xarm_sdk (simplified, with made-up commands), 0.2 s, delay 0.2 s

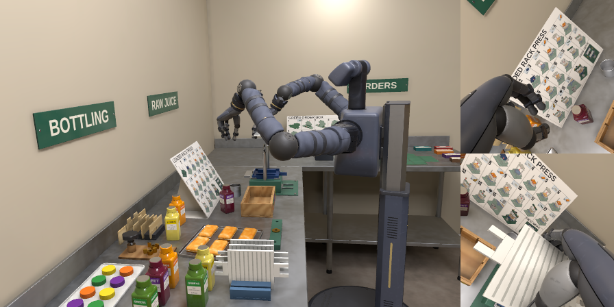R 467 -4 1122, -7 -3 -100, 96 27 -7, 96, tips 15 -19 120, 22 112 121, 4 102 126, -12 108 121, -28 105 102. L 500 320 1168, 0 0 -100, -97 26 0, 20, tips 15 -29 124, 24 -64 125, 6 -65 125, -10 -40 66, -21 -39 60. Base. Camera -156 1631 1414, 44 -87 -21, -90 -44 -5
right.set_servo_cartesian([467.2, -4.0, 1122.5, -175.8, 0.5, 105.9])
right.set_gripper_position(850)
right.move_thumb(14.9, -19.0, 119.7)
right.move_index(21.5, 111.7, 120.6)
right.move_middle(4.3, 101.5, 126.0)
right.move_ring(-11.6, 107.8, 121.3)
right.move_little(-27.6, 105.1, 101.6)
left.set_servo_cartesian([500.1, 320.1, 1168.3, -179.8, -0.1, -105.2])
left.set_gripper_position(178)
left.move_thumb(15.3, -29.4, 124.2)
left.move_index(23.8, -64.4, 125.2)
left.move_middle(6.0, -64.5, 125.2)
left.move_ring(-10.0, -40.4, 66.1)
left.move_little(-21.5, -39.1, 59.6)
base.move(0.0, 0.0, 0.0)

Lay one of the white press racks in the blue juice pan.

right.set_servo_cartesian([502.4, -84.1, 1099.2, -175.6, 0.5, 105.8])
right.set_gripper_position(844)
right.move_thumb(10.5, -9.4, 121.8)
right.move_index(22.2, 104.5, 123.1)
right.move_middle(4.4, 94.6, 126.9)
right.move_ring(-11.7, 101.7, 122.8)
right.move_little(-28.0, 106.6, 100.4)
left.set_servo_cartesian([499.8, 320.5, 1168.1, -179.8, 0.0, -105.1])
left.set_gripper_position(181)
left.move_thumb(15.8, -28.9, 124.5)
left.move_index(24.3, -64.6, 125.3)
left.move_middle(6.0, -64.6, 125.2)
left.move_ring(-10.1, -40.3, 65.8)
left.move_little(-20.9, -39.1, 59.0)
